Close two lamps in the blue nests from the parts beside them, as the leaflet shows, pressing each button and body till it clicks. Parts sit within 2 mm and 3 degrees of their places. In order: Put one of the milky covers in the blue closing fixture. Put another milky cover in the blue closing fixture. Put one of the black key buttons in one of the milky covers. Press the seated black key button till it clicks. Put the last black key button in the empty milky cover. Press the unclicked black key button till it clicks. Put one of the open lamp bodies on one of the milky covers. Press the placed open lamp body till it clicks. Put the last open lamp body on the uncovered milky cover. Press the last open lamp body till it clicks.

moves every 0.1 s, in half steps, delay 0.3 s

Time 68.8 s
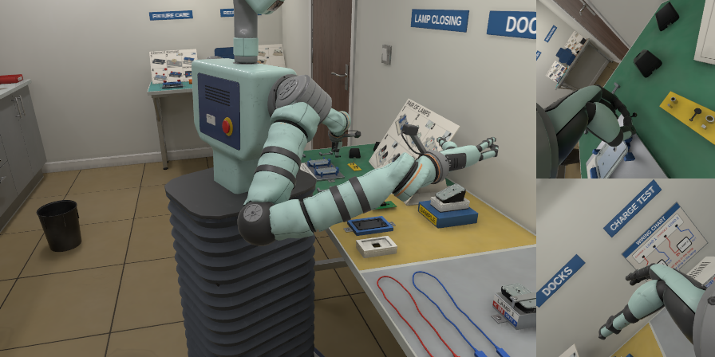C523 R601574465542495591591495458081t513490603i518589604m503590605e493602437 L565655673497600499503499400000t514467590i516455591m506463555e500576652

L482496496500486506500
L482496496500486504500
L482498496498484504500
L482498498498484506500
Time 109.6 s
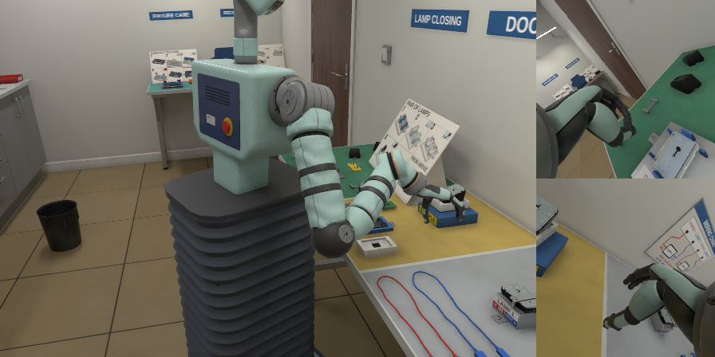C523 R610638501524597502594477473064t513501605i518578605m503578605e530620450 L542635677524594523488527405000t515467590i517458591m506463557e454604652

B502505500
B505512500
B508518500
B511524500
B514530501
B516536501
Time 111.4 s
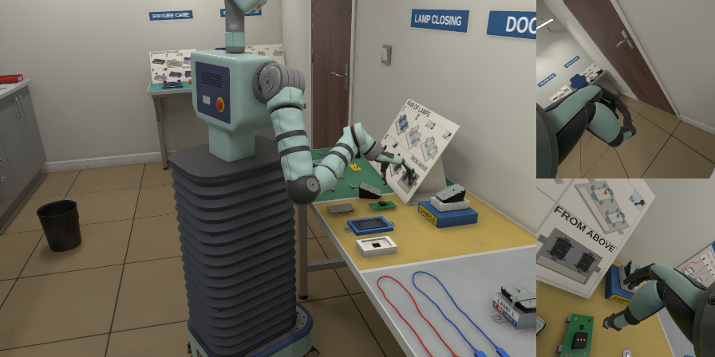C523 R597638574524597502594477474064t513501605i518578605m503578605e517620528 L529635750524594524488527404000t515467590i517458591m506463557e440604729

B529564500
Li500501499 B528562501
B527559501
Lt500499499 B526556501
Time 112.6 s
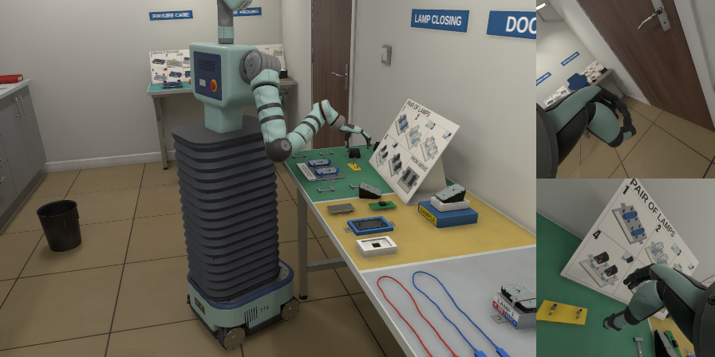C523 R582638655524597502594477474064t513501605i518578605m503578605e503620605 L513635830524594523489527404000t515467590i517458591m506463557e425604806

B505511500
hold
hold
hold
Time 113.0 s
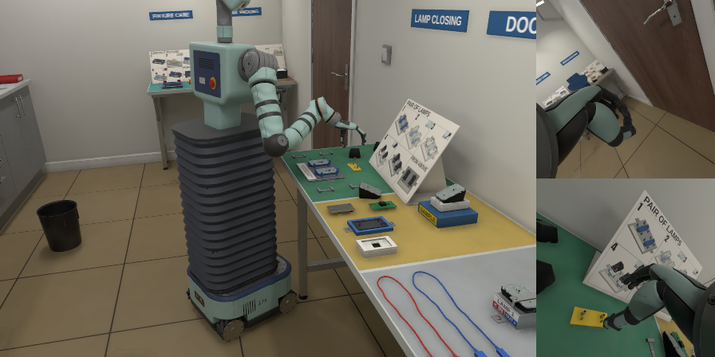C523 R581638665524597502594477475064t513501605i518578605m503578605e502620613 L511635840524594523489527404000t514467590i517458591m506463557e423604814

hold
hold
hold
hold
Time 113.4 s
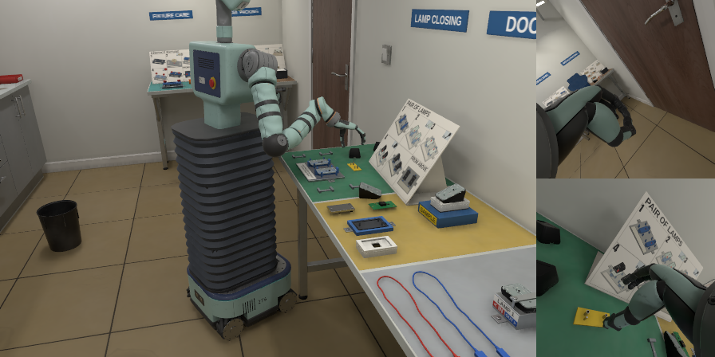C523 R581638665524597502594477474064t513501605i518578605m503578605e502620613 L511634840524594524489527404000t514467590i517458591m506463557e423604815

hold
hold
hold
R504498518498498502500
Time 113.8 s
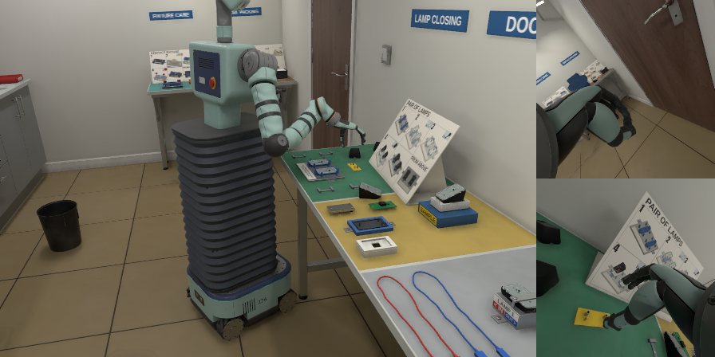C523 R581638665524597502594477475064t513501605i518578605m503578605e502620614 L511635840524594524489527404000t514467590i517458591m506463557e423604815

R510500540494496506500
R517504562490496512500
R521506578488496516500
R523508592486494518500e561524605
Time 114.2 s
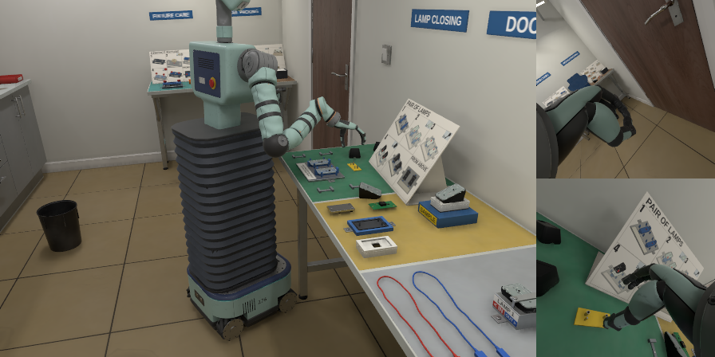C523 R582638667523597501594478476064t513501605i518578605m503578605e505622618 L511635840524594524489527404000t514467590i517458591m506463557e423604815

R525512598484492522500e563512611
R523514588484492522500
R517516572486494518500
R511518548492496512500
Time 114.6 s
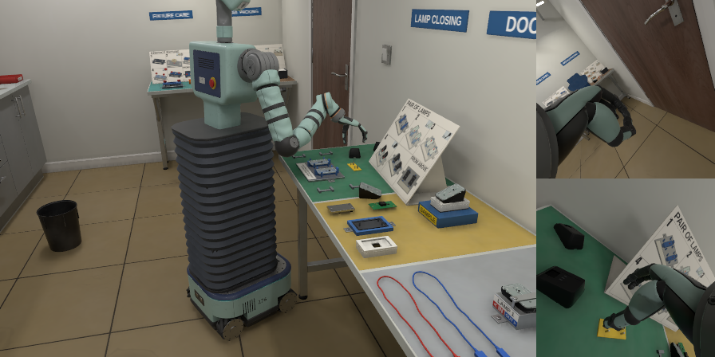C523 R586641685511599492597488481064t513501605i518578605m503578605e518627641 L511635840524594524489527404000t514467590i517458591m506463557e423604815

R506518526496498508500
R502512508
hold
hold
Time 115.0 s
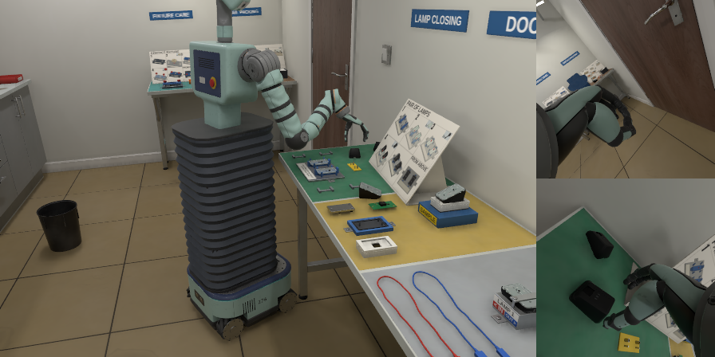C523 R590646699498599483599499485064t513501605i518578605m503578605e524627654 L511635840524594524489527404000t514467590i517458591m506463557e423604814

hold
hold
hold
hold
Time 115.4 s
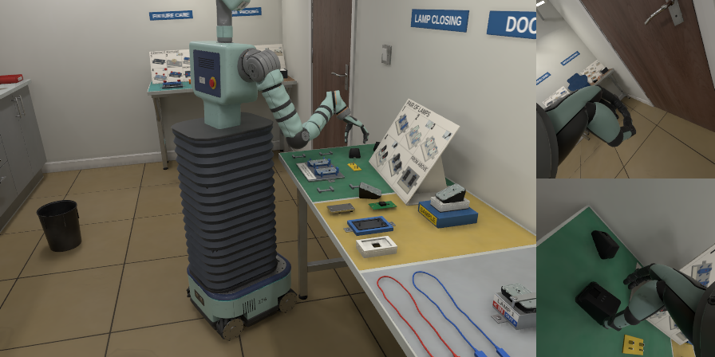C523 R590647700497599483599500486064t513501605i518578605m503578605e524627654 L511635840524594524489527404000t514467590i517458591m506463557e423604814

R498518500
R496536500500498500500
R496542500e504498480
R496540500e506498482
R498534498
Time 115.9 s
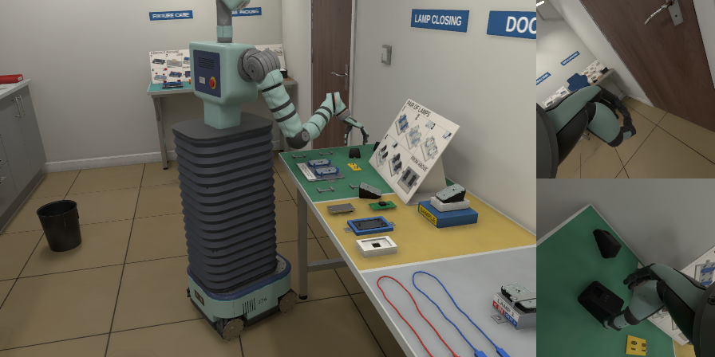C523 R590651700497598483599500486064t513501605i518578605m503578605e523627653 L511635840524594524489527404000t514467590i517458591m506463557e423604814

R500524498
R498512498
hold
hold
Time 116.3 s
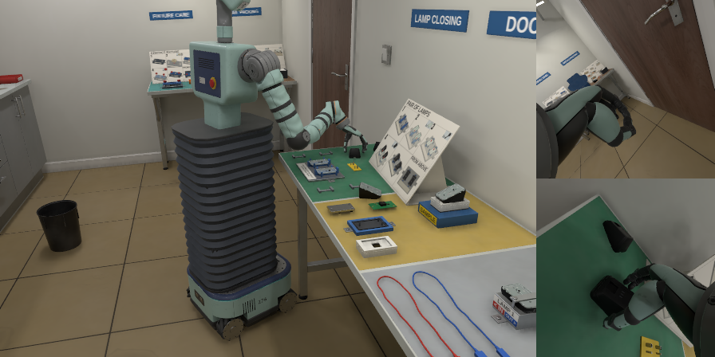C523 R589659700498598483599500486064t513501605i518578605m503578605e524626650 L511635840524594524489527404000t514467590i517458591m506463557e423604815

Rt500501499i500496500m500497500
Rt500506499i500491500m500492500
Rt500511500i500487500m500488500 Lt500499499
Rt500512500i500487500m500488500
Rt500512500i501500500m500493500
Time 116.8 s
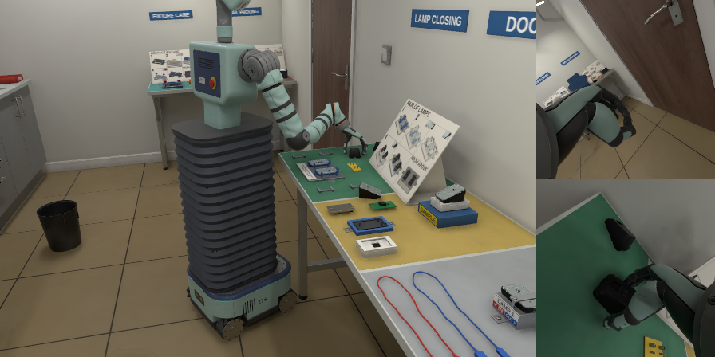C523 R589660700498598483599500486061t513502605i517575605m503576605e524626650 L511635840524594524489527404000t514467590i517458591m506463557e423604815

Rt501511499i500494499m500499499
Rt502527495i499484497m500494498
Rt503539487i499472493m500487496
Rt503540486i499472492
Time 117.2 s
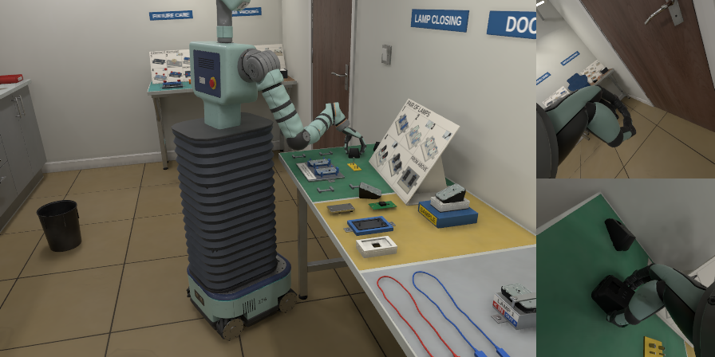C523 R589660700498598483599500486044t513510605i518568605m503567606e524626650 L511635840524594524489527404000t514467590i517458591m506463557e423604815

R500490498t504542484i499470490m501483495
R500482498
R500472500
R498466500t504541484i502470491m500485496
R498468498t503539486i503472492m500486496
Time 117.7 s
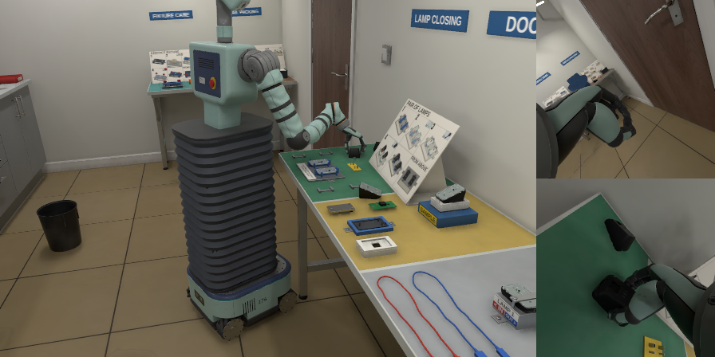C523 R589659700497598483599500486041t513512605i516566605m503566605e524626650 L511635840524594524489527404000t514467590i517458591m506463557e423604815

R498472498t502536488i503474493m501487497
R498482500t501534489i502475494m501488497
Rt501532490i500477494m501489497
Rt501530491i500478495
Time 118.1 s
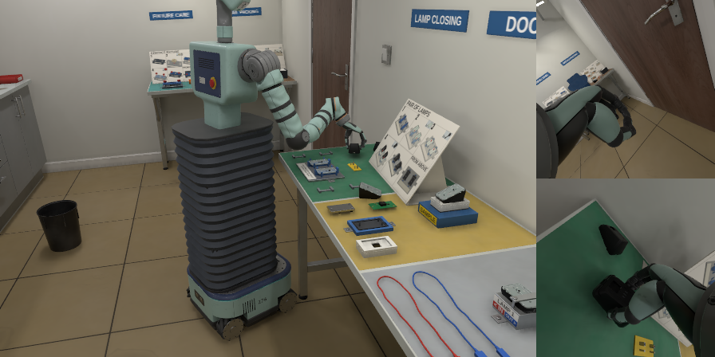C523 R589652700498599483599500486041t513512605i516566605m503565605e523627652 L511635840524594524489527404000t514467590i517458591m506463557e423604815

Rt502530492i500480495m500489497
R500496494t503529492
R496488478502492496500t503531491i499479495
R491482458506484492500e497492428
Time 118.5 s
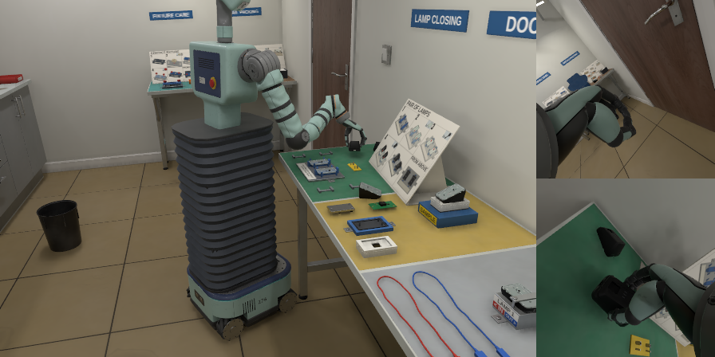C523 R589651700497598483599500486042t511511604i518565605m504566605e523627653 L511635840524594524489527404000t514467590i517458591m506463557e423604815

R487482430508472490500t504534490i499477494m499488497
R481484408510462488500t505537488i499476493m499487496
R475486400510454486500i499475493
R471488402508450486500
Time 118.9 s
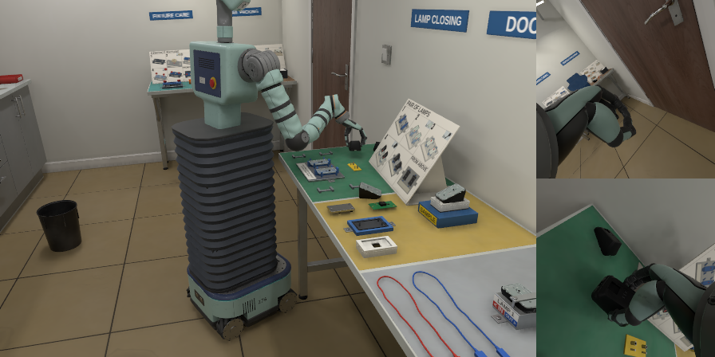C523 R589649696502599485600497492042t511511604i518565605m504566605e523626645 L511635840524594524489527404000t514467590i517458591m506463557e423604815

R469490408504448488500i499476493m500488497
R469492414502448488500 Lt501498499
R467494422500448490500
R465494428498448490500
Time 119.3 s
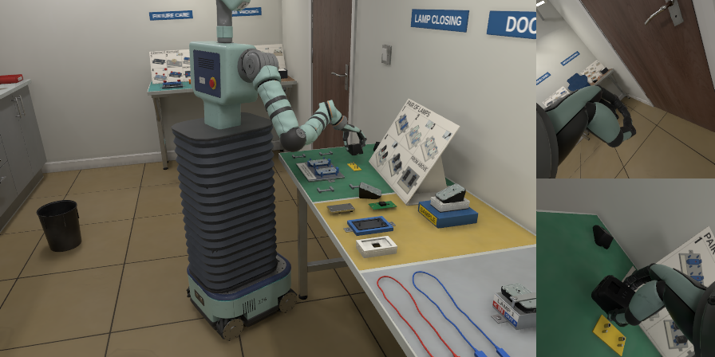C523 R583647673517598495595485529041t512511604i518565605m503565605e514606601 L511634840524594524489527404000t514467590i517458591m506463557e423604815

R463496432494448490500t504536489m501488497
R463496438492446492500
R461498448492446494500
R461500454490448496500
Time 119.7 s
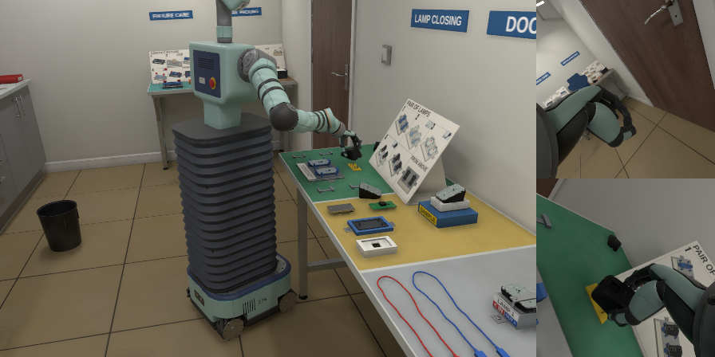C523 R577646659524597501578480559041t512511604i518565605m503565605e508585587 L511635840524594524489527404000t515467590i517458591m506463557e423604815

R460500463488448498500
R458500471486448500500
R458504479486448502500t504535489i499477494m500489497
R458506487484448506500
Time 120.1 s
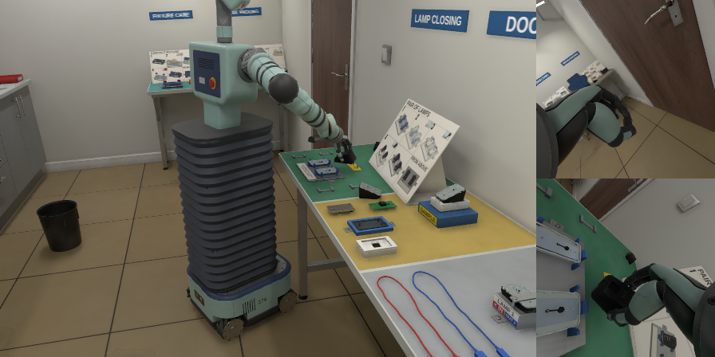C523 R568646646528596506543482589041t513511604i518565605m504565605e512557582 L511635840524594524489527404000t515467590i517458591m506463557e423604815

R456508499484448508500
R456510509484450510500
R464514510488462510500
R478514510490474508500
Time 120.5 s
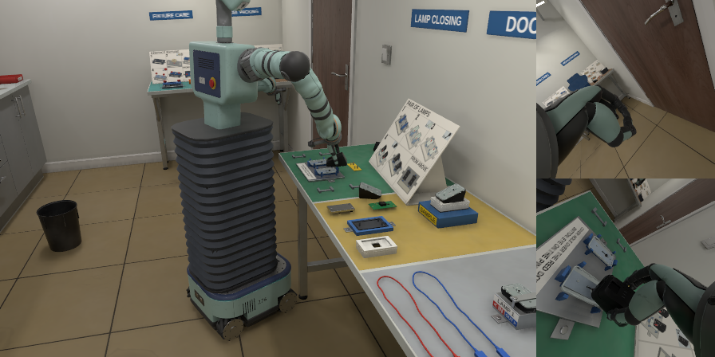C523 R558647643523597506505493600041t513511604i518565605m504565605e524545588 L511635840524594524489527404000t515467590i517458591m506463557e423604815

R490508506494486504500
R496500500498496502500
R496496498
hold
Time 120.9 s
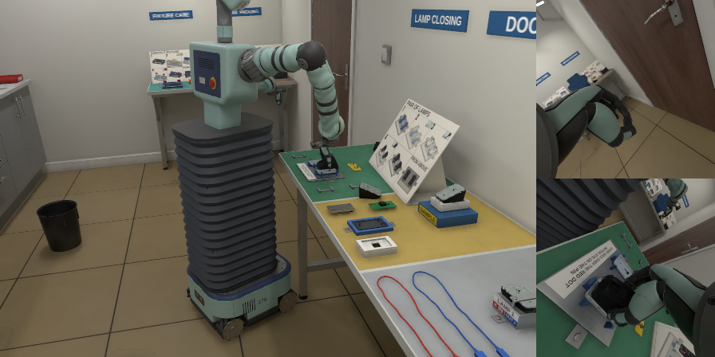C523 R552651645516599503481500598041t513511604i517565605m504565605e533543594 L511635840524594524489527404000t515467590i517458591m506463557e423604815

hold
hold
hold
hold
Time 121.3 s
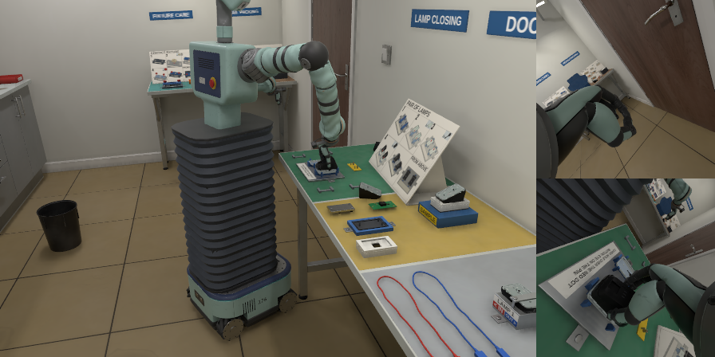C523 R552651645515599502479501598041t513511604i517565605m504565605e534542594 L511634840524594524489527404000t515467590i517458591m506463557e423604815

hold
hold
R496496502
hold
R498496500
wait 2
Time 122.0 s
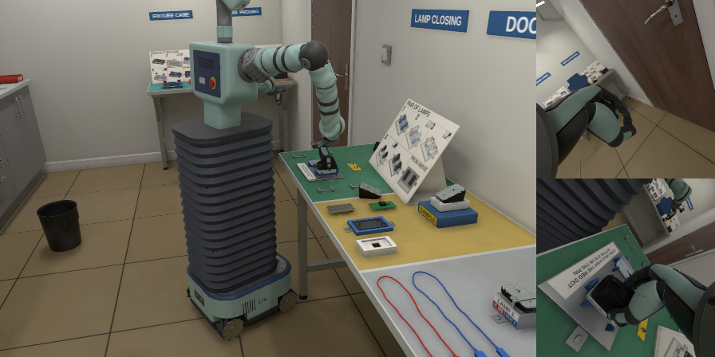C523 R552651645515599502479501598041t513511604i517565605m504565605e534542594 L511635840524594524489527404000t515467590i517458591m506463557e423604815

R498504498
R498512498502500500500t502535489
R500514500
R500514500
R498512500
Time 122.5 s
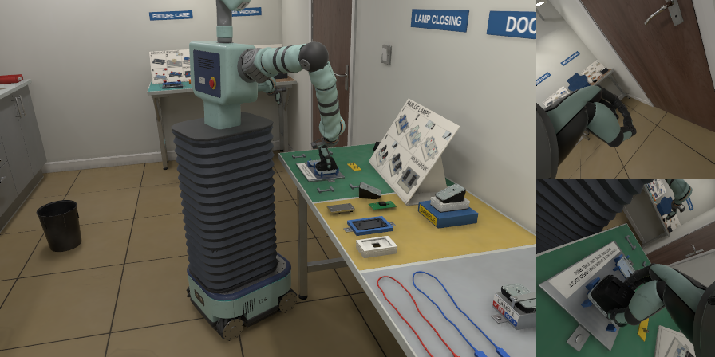C523 R552652645515599503479501598041t513511604i517565605m504565605e534543594 L511635840524594524489527404000t515467590i517458591m506463557e423604815

R498516498
R500522498t504538488i500476493m500488497
R502526496t505541487i500475493
R502524494500500500500t505544485i500474492m500487497
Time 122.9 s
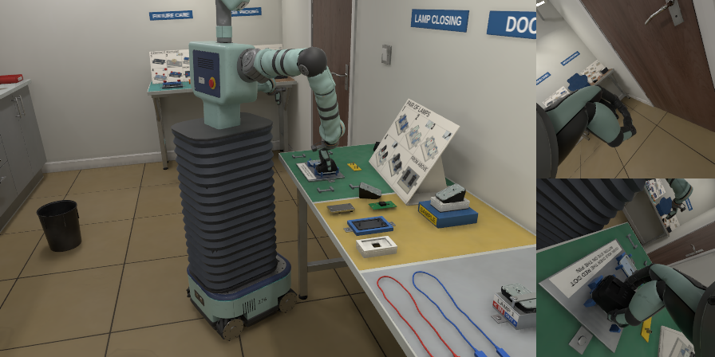C523 R552654645515599503479500598042t512510604i517564605m503564604e533547593 L511634840524594524489527404000t515467590i517458591m506463557e423604814

Rt506546484i499473492
Ri499473491
hold
hold
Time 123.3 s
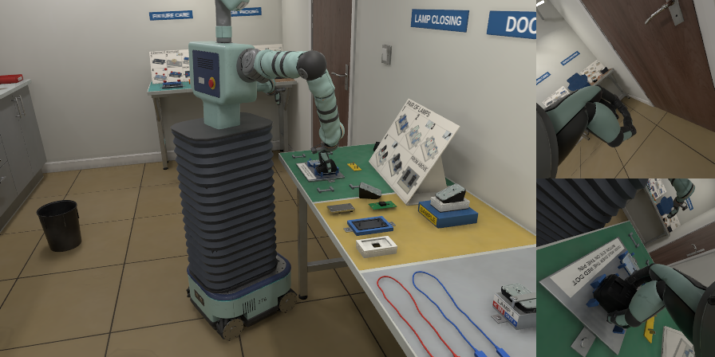C523 R552656645516599503479500598043t511508604i518564605m503564604e533550592 L511635840524594524489527404000t515467590i517458591m506463557e423604815

Rt502525496i499486497m501493499
Rt500501500i499500500m500499500
Rt500499500i500501500m500501500
Rt500498500i500501500m500501500
R500500498t500498500i500501500m500501500
Rt500498500i500502500m500502500
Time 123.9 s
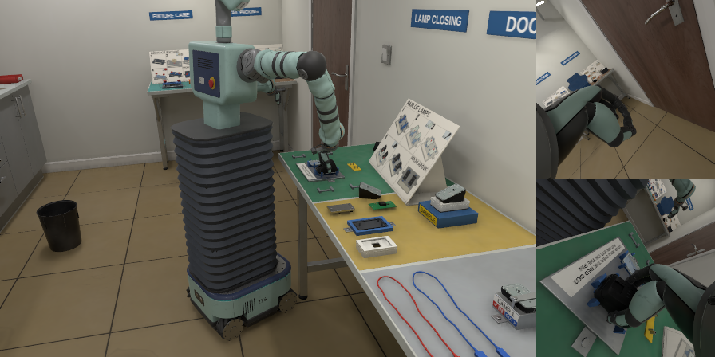C523 R552657645516599503479500598046t511507604i517566605m503566605e533551592 L511635840524594524489527404000t515467590i517458591m506463557e423604815

Rt501494500i500508500m500508500
Rt501494500i500513500m500513500 Lt500499499
Rt501496500i500508500m500509500
Rm500503500 Li500501500
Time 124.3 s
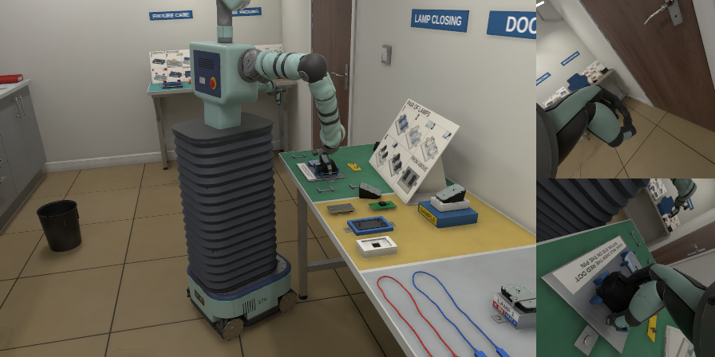C523 R552658645515599503479500598051t511505604i517568605m503569605e533551592 L511634840524594524489527404000t515467590i517458591m506463557e423604815

Rt501500500
hold
R496492500t500501500 Lt500498500
R496484500
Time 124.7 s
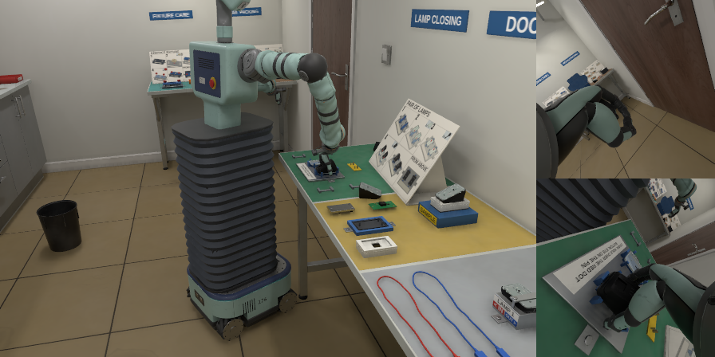C523 R552658645515599503479500598066t512500604i517578605m503579605e533551592 L511635840524594524489527404000t515468590i517458591m506463557e423604815

R498478500
R496478500 Li500502499
R496482500
hold
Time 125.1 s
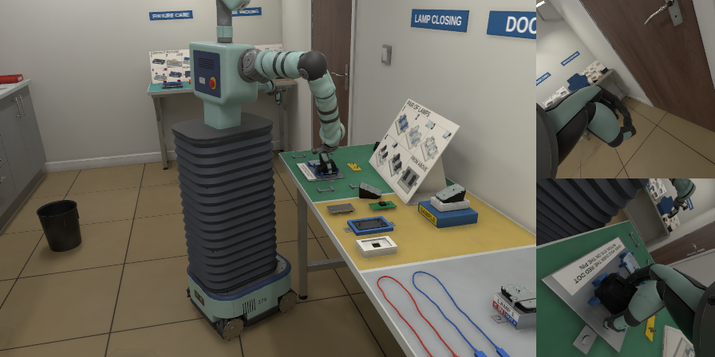C523 R552656645515599503479500598065t513501604i517578605m503578605e533550592 L511634840524594524489527404000t514467590i517458591m506463557e423604815

hold
hold
Rt500507500i500493500m501494500
Rt500513500i500488500m501488500
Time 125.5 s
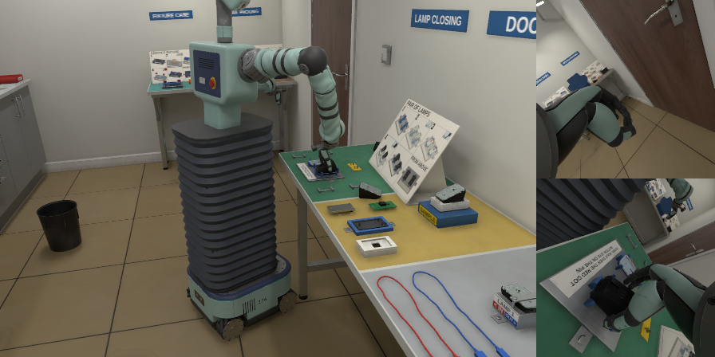C523 R552654645515599503479500598065t513501604i517578605m503578605e533546593 L511635840524594524489527404000t514467590i516458591m506463557e423604815

Rt500513500i500487500m500488500
Rt500512500i500489500m500488500
Rt501510500i500494500m500499500
Rt502526494i500485497m500495498
Rt504541486i500475493m500490497
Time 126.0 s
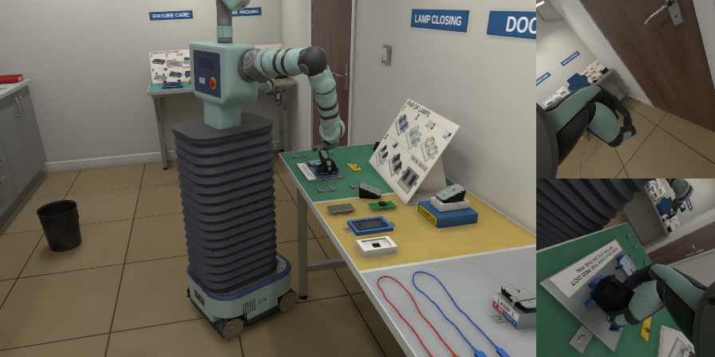C523 R552654645515599503479500598044t513510604i517567605m504567605e533546593 L511635840524594524489527404000t514467590i516458591m506463557e423604815

Rt504541485i499474493m500489497
Rt504543483i499471491m500485496
hold
Rt505542483
Rt504540485i500473492m501487497
R498498500t504537487i500475493m501488497
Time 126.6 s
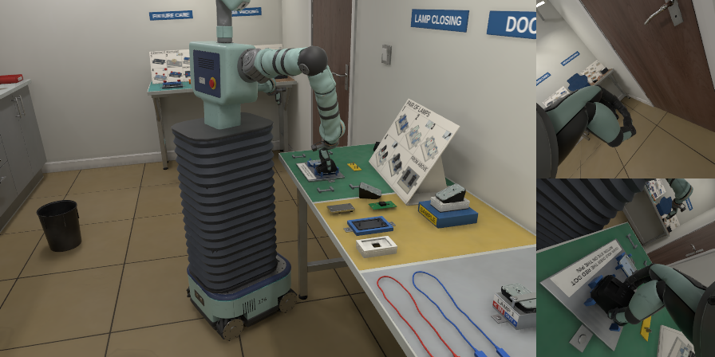C523 R552654645515599503479500598040t512513605i517566605m503566605e533546593 L511635840524594524489527404000t514467590i516458591m506463557e423604815

R498496500t503532490i500478495m501490498
R498494500t503530491i500480495
Rt502528492i499481496m500491498
Rt502527493
hold
Rt502529492i500480496
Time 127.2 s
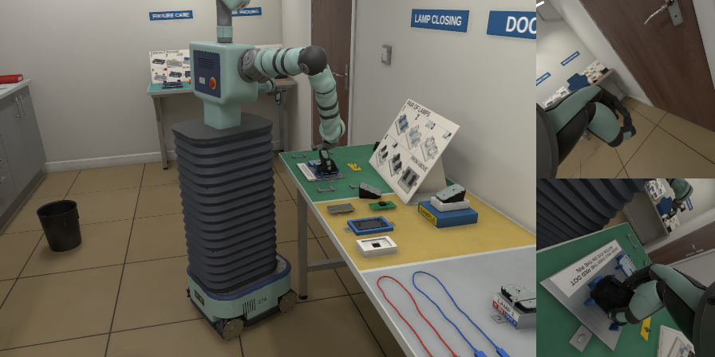C523 R552653645515599503479500598040t513513605i518566605m504566605e533546593 L511635840524594524489527404000t514467590i516458591m506463557e423604815

Rt503531491i500479495m500490498
Rt503533490i500477494m500489497
Rt503534489
hold
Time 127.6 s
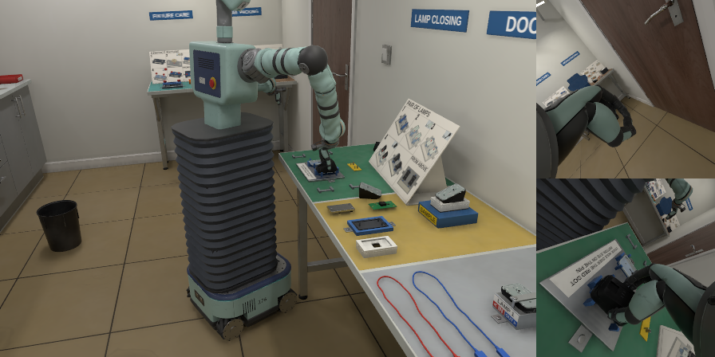C523 R552653645515599503479500598041t513513605i517566605m504566605e533546593 L511634840524594524489527404000t514467590i516458591m506463557e423604815

hold
R496500502500502500500
R496504502500504502500t502526493i499482496m500491498 Li500501499
Rt501509499i500494500m500497500
R498502500t501500500i500501500m500501500
Rt501500500i500502500m500502500
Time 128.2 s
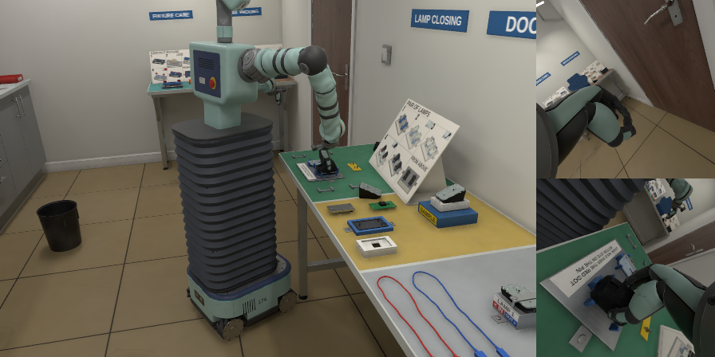C523 R552654645515599503480500598040t512512605i518565605m503565605e533546593 L511635840524594524489527404000t514467590i516458591m506463557e423604815

Rt501500500i500503500m500503500
Rt501500500i500503500m500503500
Rt501495500i500506500m500505500
Rt500490499i500510500m500510500
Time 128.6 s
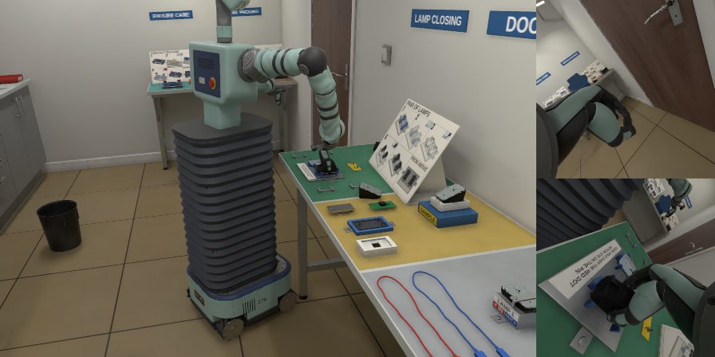C523 R552654645515599503481500598045t512509604i518567605m503567605e533547593 L511635840524594524489527404000t514467590i516458591m506463557e423604815

Rt500490499m500509500
Rt500495500i500504500m500505500
R498492500
R498476498498502500500t500501501
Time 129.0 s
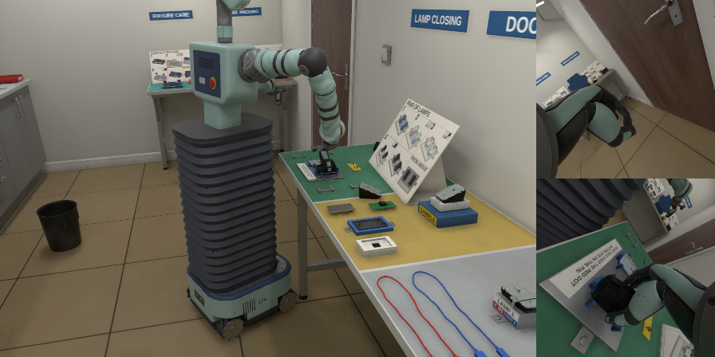C523 R552655645514599503481500598056t513505604i518574606m503573605e533547593 L511635840524594524489527404000t514467590i516458591m506463557e423604815

R498462498
R496464500500500500500t500501500e496466508
R494470504502498500500e478490488
R494474502504498500500e452514465
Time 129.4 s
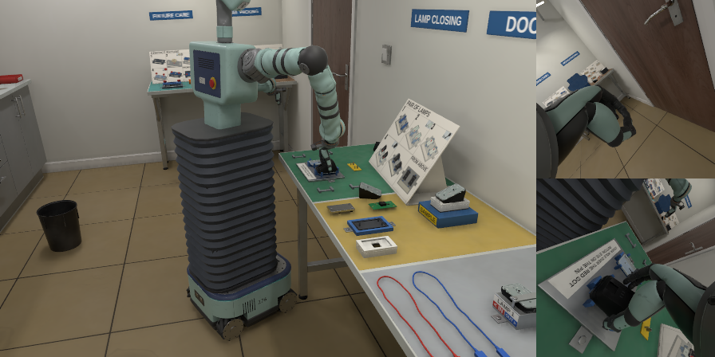C523 R552651645514599502482501598065t513500605i518578606m503578605e534541595 L511635840524594524489527404000t514467590i516458591m506463557e423604815

R500480498500500498500e448522461 Li501502499
Re472516480
R500496498
Li500502499
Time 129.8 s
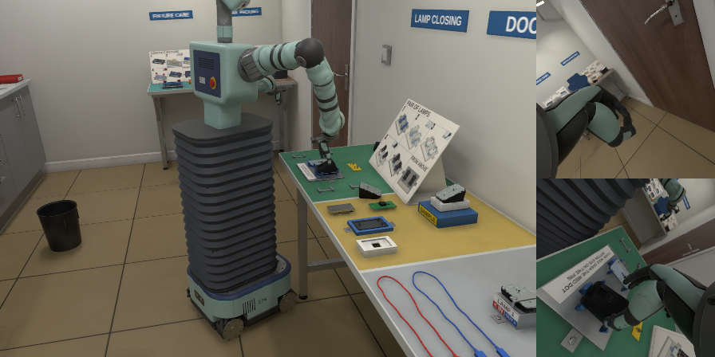C523 R551646646514599504481499598064t513501604i518578606m503578605e529541591 L511635840524594524489527404000t514467590i516458591m506463557e423604815

hold
hold
R514490508502508498500
R532484522506518494500
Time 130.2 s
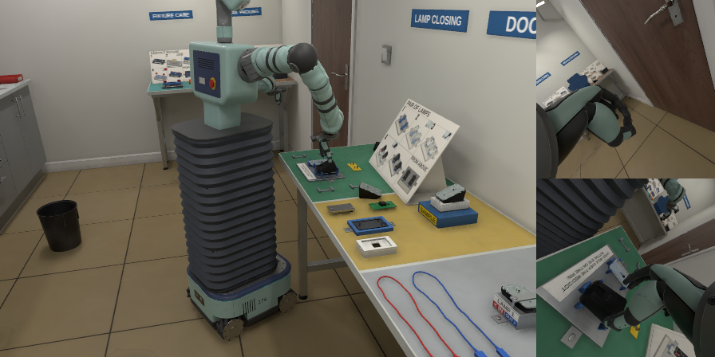C523 R552645645515599502481500598064t513501604i518578606m503578605e525543589 L511635840524594524489527404000t514467590i517458591m506463557e423604815

R554486535508528490500
R573488547512538488500
R585488557514544488500
R589490563516548490500
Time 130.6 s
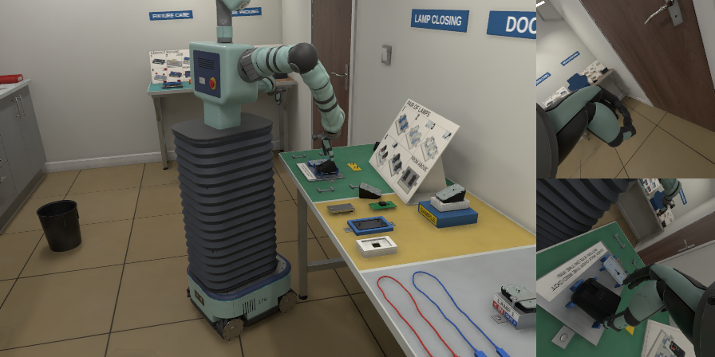C523 R556644647517599503488499599064t513501604i518578606m503578605e525543589 L511635840524594524489527404000t514467590i517458591m506463557e423604815

R587490563518550492500
R581492563520552494500
R577494563520552496500
R573494563518550496500
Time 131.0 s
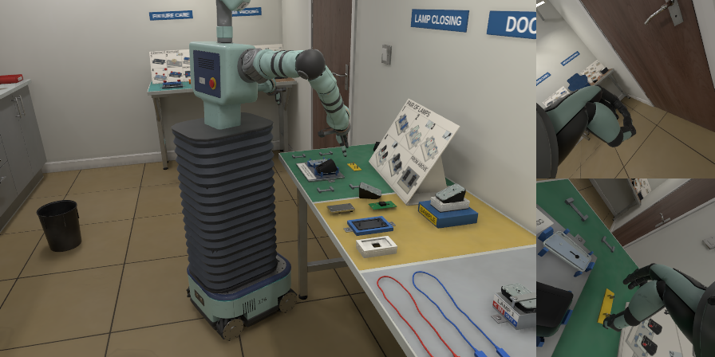C523 R574642659525597506519489598064t513501604i518578606m503578605e532549592 L511635840524594524489527404000t514467590i517458591m506463557e423604815

R569494563516550498500
R565496561518552502500
R561496561518552504500
R557496559516550506500e529580556
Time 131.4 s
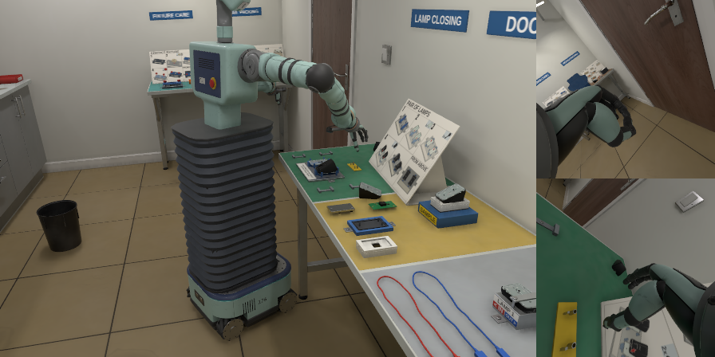C523 R594641674531595508557475578064t513501604i518578606m503578605e542566599 L511635840524594524489527404000t514467590i517458591m506463557e423604815

R551496557514550508500e529576566
R547498557514552508500e525576576
R543500557512552510500
R539498556512552512500
